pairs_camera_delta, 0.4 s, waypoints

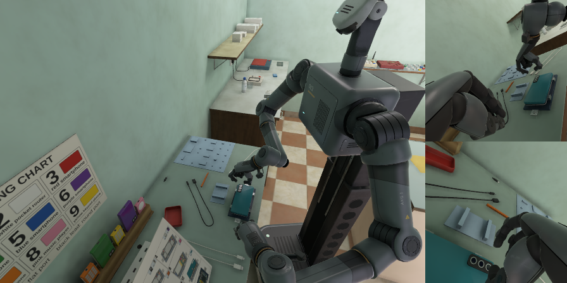R 136 195 1066, 2 80 59, -88 -26 39, 16, tips 17 24 107, 26 69 109, 6 44 74, -13 40 65. L 119 318 749, -7 47 88, 40 82 -40, 0, tips 16 -41 123, 24 -52 124, 6 -51 124, -13 -52 121. Base. Camera 1687, -3 -80 -60

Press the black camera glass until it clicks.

R: position x=+29 y=-65 z=+2 rotation rx=+0.1 ry=+0.1 rz=+0.0 grip=+12 thumb thumb_x=+0 thumb_y=-8 thumb_z=+0 index index_x=+0 index_y=+7 index_z=+0 middle middle_x=+0 middle_y=+0 middle_z=+0 ring ring_x=+0 ring_y=+0 ring_z=+1 | L: position x=-1 y=+0 z=+1 rotation rx=-0.1 ry=-0.1 rz=+0.0 grip=+1 thumb thumb_x=+1 thumb_y=-3 thumb_z=+0 index index_x=+0 index_y=+2 index_z=-1 middle middle_x=+0 middle_y=+1 middle_z=+0 ring ring_x=+0 ring_y=+0 ring_z=+0 | base forward=+0 left=+0 turn_left=+0.0
